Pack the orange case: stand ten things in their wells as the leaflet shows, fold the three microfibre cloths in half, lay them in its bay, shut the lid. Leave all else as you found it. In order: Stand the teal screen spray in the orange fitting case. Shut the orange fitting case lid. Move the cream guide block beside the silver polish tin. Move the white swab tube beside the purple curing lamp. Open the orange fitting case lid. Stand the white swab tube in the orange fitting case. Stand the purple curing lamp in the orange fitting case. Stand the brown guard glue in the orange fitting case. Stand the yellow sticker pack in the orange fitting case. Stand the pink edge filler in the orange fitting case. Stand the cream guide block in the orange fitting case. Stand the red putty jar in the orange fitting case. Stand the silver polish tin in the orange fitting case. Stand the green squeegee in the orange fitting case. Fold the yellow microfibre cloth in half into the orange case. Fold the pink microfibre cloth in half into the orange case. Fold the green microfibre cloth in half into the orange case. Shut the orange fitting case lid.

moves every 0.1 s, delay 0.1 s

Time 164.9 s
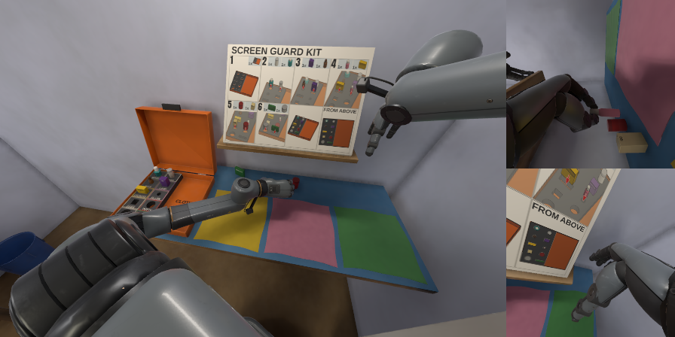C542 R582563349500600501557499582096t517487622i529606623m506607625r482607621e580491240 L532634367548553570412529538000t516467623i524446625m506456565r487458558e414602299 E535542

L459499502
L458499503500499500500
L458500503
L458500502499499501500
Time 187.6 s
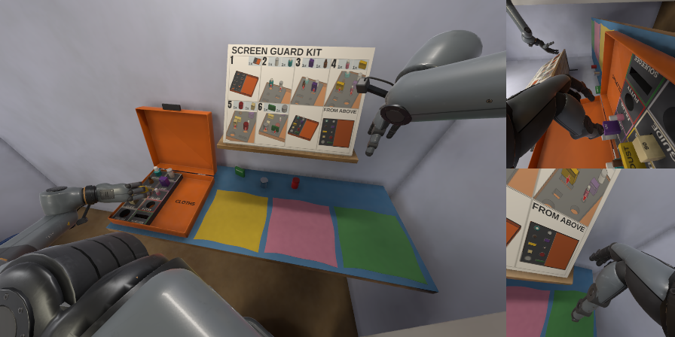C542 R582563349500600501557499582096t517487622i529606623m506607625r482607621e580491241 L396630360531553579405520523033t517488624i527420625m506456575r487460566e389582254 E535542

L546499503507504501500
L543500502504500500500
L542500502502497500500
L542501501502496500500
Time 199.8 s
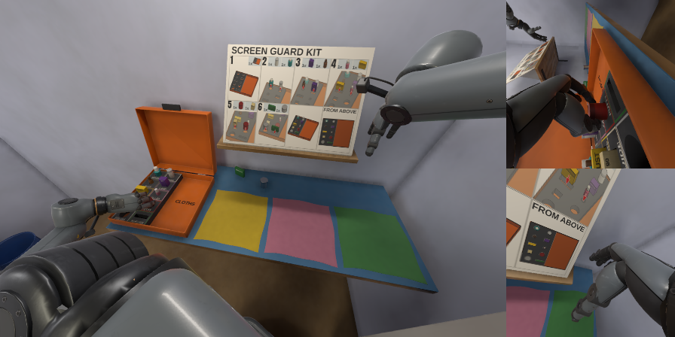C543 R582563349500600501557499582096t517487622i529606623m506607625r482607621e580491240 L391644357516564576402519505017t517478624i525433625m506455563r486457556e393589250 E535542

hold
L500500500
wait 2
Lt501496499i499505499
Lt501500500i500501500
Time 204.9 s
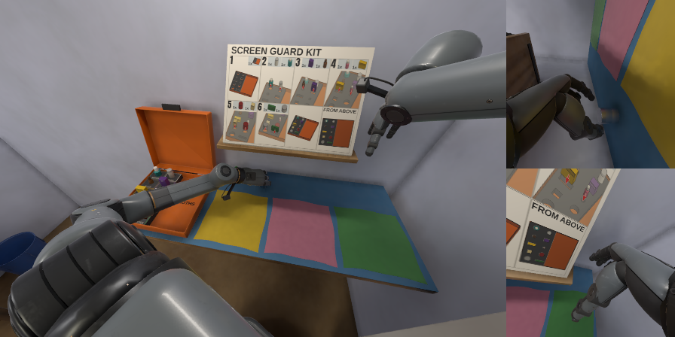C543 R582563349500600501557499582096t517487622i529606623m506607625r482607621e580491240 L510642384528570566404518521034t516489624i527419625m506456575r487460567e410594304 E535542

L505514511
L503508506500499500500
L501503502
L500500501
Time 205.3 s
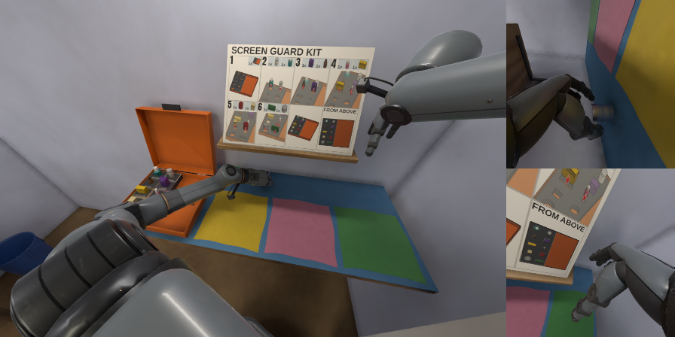C543 R582563349500600501557499582096t517487622i529606623m506607625r482607621e580491240 L513648390527570566404518521034t516489624i527419625m506456575r487460567e416599306 E535542

hold
hold
L500500501t500495500i499505500
L501501502
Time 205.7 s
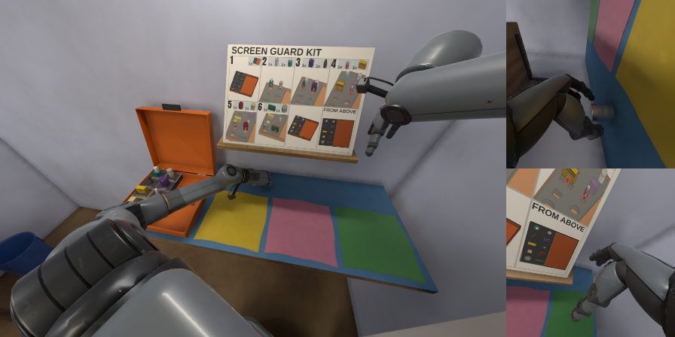C543 R582563349500600501557499582096t517487622i529606623m506607625r482607621e580491240 L513648390527570566404518521034t516489624i527419625m506456575r487460567e417599306 E535542

Li499505500
Lt500496500i499505500
Li499505500
Lt500496500i499505500
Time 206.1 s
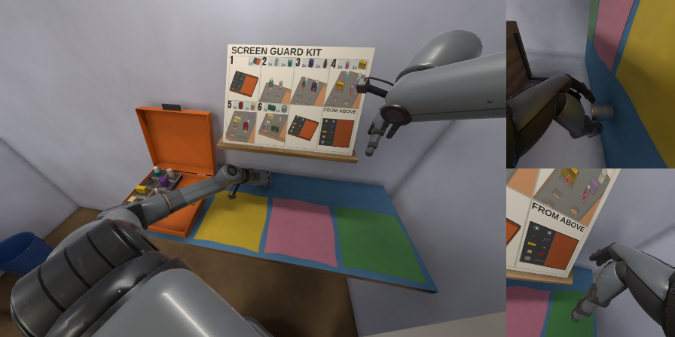C543 R582563349500600501557499582096t517487622i529606623m506607625r482607621e580491240 L513648390527570566404518521025t516483624i526427625m506456575r487460567e417600306 E535542

Lt500496500i499506500
Lt500496500i499506500
Lt500499500i499506500
Lt501496499i500504499
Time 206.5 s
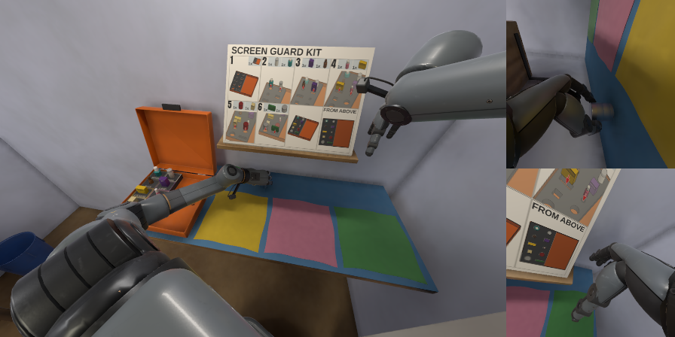C543 R582563349500600501557499582096t517487622i529606623m506607625r482607621e580491240 L513648390527570566404518521021t516481624i525432626m506456575r487460567e417600306 E535542

Lt501492499i499507498m500500497r500500498
Lt501489498i499508497r500500497
Lm500500497
Lt501489498i499509497m500500497r500500497
Lm500500497r500500497
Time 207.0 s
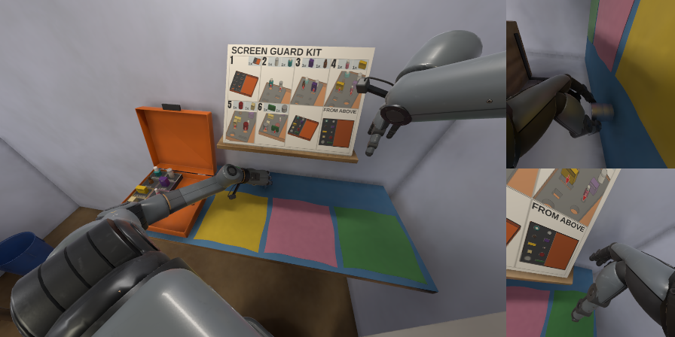C543 R582563349500600501557499582096t517487622i529606623m506607625r482607621e580491240 L513648390527570566404518521019t516480623i525432625m506456572r487460564e417600306 E535542

Li499510498m500500497
L499499499t502490499m500500497r500500497
L497494495
L495489490m500500497r500500497
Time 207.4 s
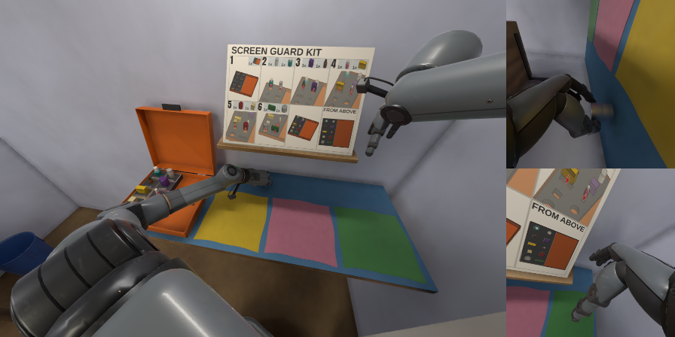C543 R582563349500600501557499582096t517487622i529606623m506607625r482607621e580491240 L513648390527570566404518521019t515479623i525432625m506456568r487460560e416599306 E535542

L491487486501501500500
L486487484501502500500m500500497r500499498
L479487484501502500500
L472488485501503500500
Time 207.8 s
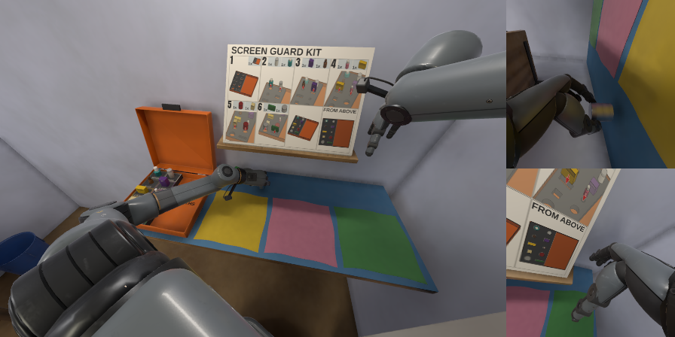C543 R582563349500600501557499582096t517487622i529606623m506607625r482607621e580491240 L509643385528569567404518522019t516479624i525432625m506456565r487460558e410595303 E535542

L467490486t503490498m500499499r500499499
L464490488501503499500
L462491489501503499500
L461493490501503500500
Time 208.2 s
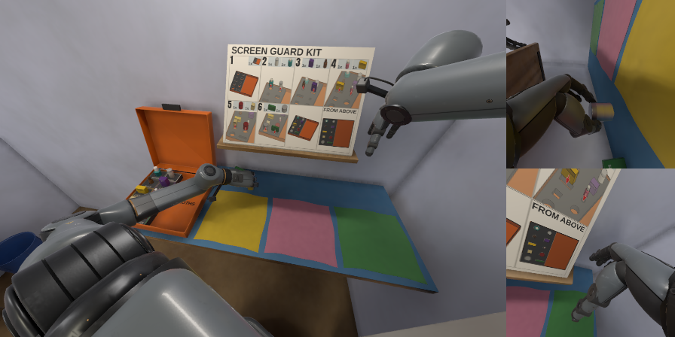C543 R582563349500600501557500582096t517487622i529606623m506607625r482607621e580491240 L494638378532568566405518527019t517479624i525432625m506455564r487458557e399592289 E535542

L461494490501503500500
L462494489
L463495487
L465495486499499501500
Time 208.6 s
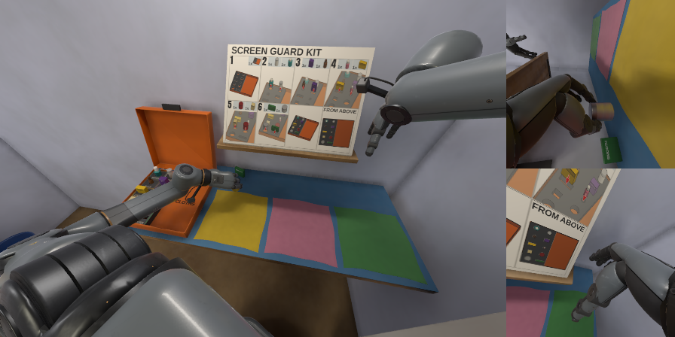C543 R583563349500600501557500582096t517487622i529606623m506607625r482607621e580491240 L477635373534567566406518530019t517479623i525432625m506455564r487458557e394589276 E535542

L466495485499497501500e491492472
L467495484499496501500e492492470
L467495483498496501500e493490470
L466495483498496501500
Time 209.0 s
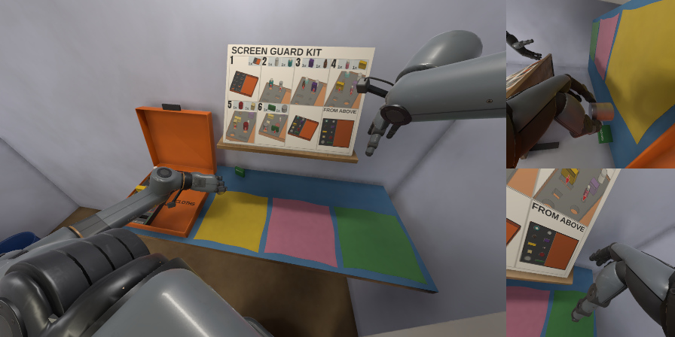C543 R582563349500600501557500582096t517487622i529606623m506607625r482607621e580491240 L462632366530568566405517526019t517479623i525432625m506455564r487458557e390585264 E535542

L466495483499495501500
L466496482499495501500
L467496482498496501500
L467496483498496501500e502495474
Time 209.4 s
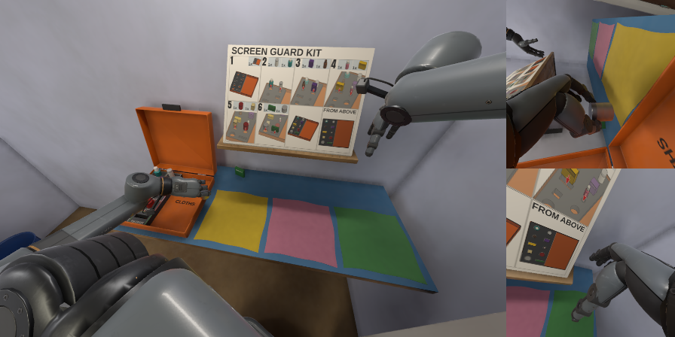C543 R582563349500600501557499582096t517487622i529606623m506607625r482607621e580491241 L447630358525570567403517519019t517479623i525432625m506455564r487458557e389580251 E535542

L467496485499496501500e507505473
L466497485499496501500e511512474
L466498486498496501500e512514478
L466499487498496501500e513514482
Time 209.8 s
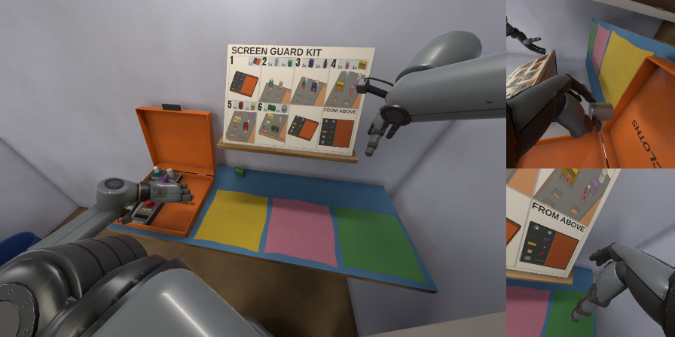C543 R582563349500600501557499582096t517487622i529606623m506607625r482607621e580491240 L432629351520572567402516513019t517479623i525432625m506455564r487458557e393584239 E535542

L466499489498495501500e514516486
L466499491498494501500e514517489
L465501491500492500500e516519489
L464502491501490500500t500490498r500499500e515514488
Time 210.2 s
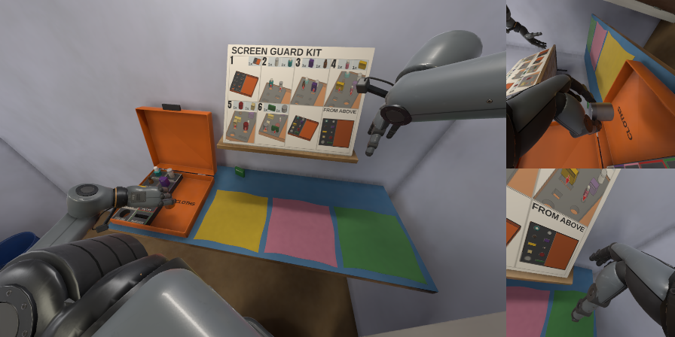C542 R583563349500600501557499582096t517487622i529606623m506607625r482607621e580491241 L419628347515574566401515506019t517479623i525432625m506455564r487458557e398590235 E535542

L465503491501489499500e511507489
L464503492502489499500
L463504493502489499500
L463505494501489499500
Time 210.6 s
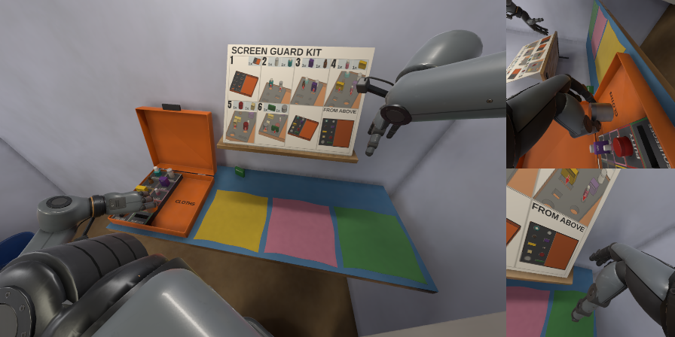C542 R582563349500600501557499582096t517487622i529606623m506607625r482607621e580491241 L400630343504572570402516489019t515479623i525432625m506455564r486457557e404594229 E535542

L464506497501489500500t503490499
L464507499502488500500
L465507501502489499500
L467507503501491499500
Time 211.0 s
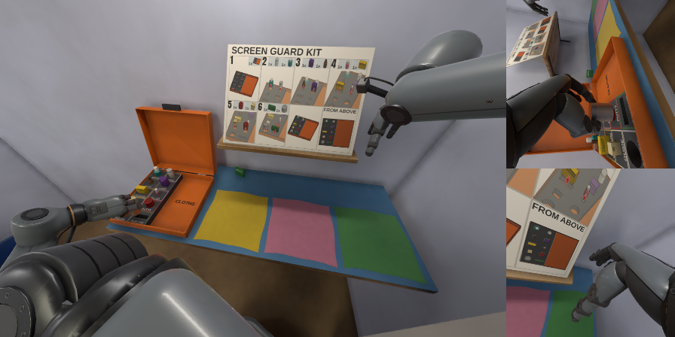C543 R582563349500600501557499582096t517487622i529606623m506607625r482607621e580491240 L384633342493570571406518472019t516479624i525432625m506455564r486457557e405595230 E535542

L472508505501495500500
L477508505
L483507504
L489505503
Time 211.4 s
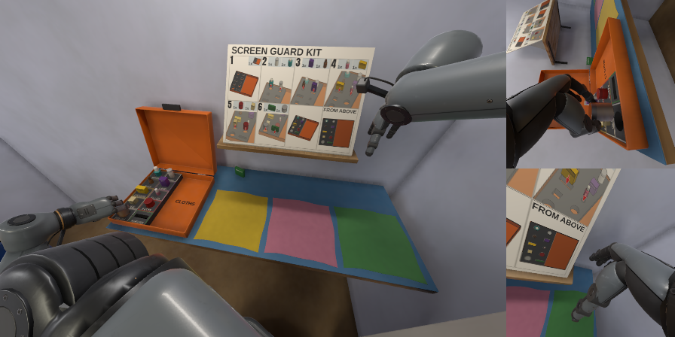C543 R583563349500600501557499582096t517487622i529606623m506607625r482607621e580491240 L372636344489569571408519467019t516479624i525432625m506455564r486457557e403596235 E535542

L495502501
hold
hold
L500502501
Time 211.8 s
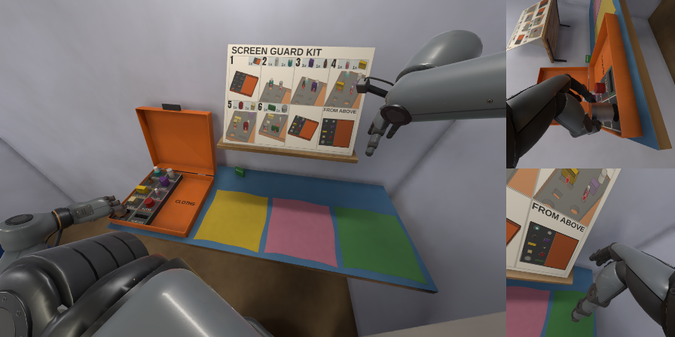C542 R582563349500600501557499582096t517487622i529606623m506607625r482607621e580491241 L370637344489569571408519467019t516479624i525432625m506455564r486457557e402596236 E535542

L499503503
L499504504
L500504503
L500503503
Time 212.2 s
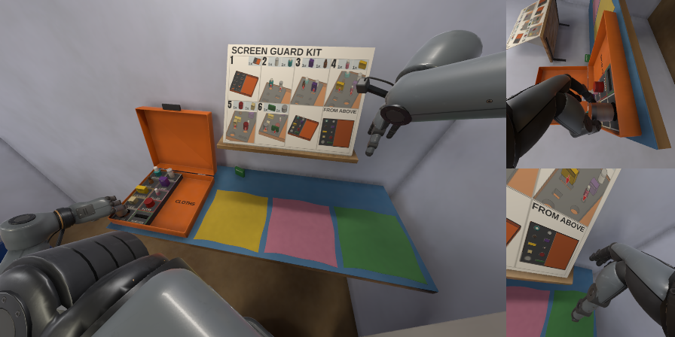C543 R582563349500600501557499582096t517487622i529606623m506607625r482607621e580491240 L370639345489569571408519467019t516479624i525432625m506455564r486457557e402597238 E535542

L499503502
L500502501
hold
hold
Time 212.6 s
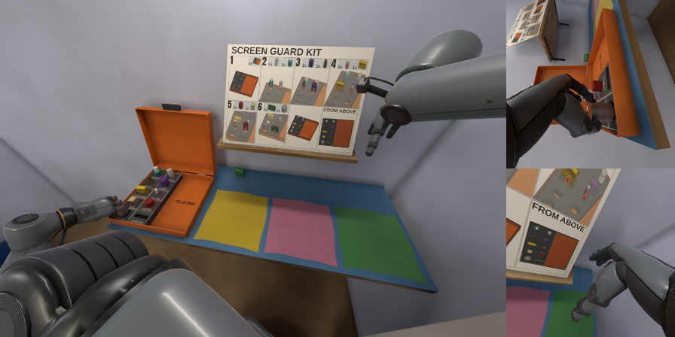C543 R582563349500600501557499582096t517487622i529606623m506607625r482607621e580491240 L369640346489569571408519467019t516479624i525432625m506455564r486457557e402597239 E535542

hold
L501500500
L502501500
hold
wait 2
